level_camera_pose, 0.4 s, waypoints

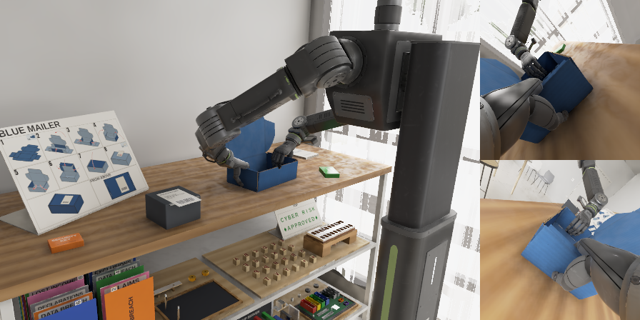R 181 464 1512, -13 98 -12, -70 -18 -69, 4, tips 13 33 102, 17 49 104, 3 50 104, -10 52 101, -23 53 91. L 21 472 1348, 14 98 12, -76 18 -62, 4, tips 14 -34 102, 17 -51 105, 3 -50 104, -10 -49 102, -24 -51 91. Base. Camera 487, 1 27 96, 100 -2 0
R545616628487598488430482431004t500500500i500500500m500500500r500500500l500500500 L505618587514598512424518438004t500500500i500500500m500500500r500500500l500500500 B500500500

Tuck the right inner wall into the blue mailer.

R545622627486598487429481432000t504526486i500486494m500494497r500499500l501499500 L505621586515598513424520438000t501489496i500508497m500504498r500502499l501501500
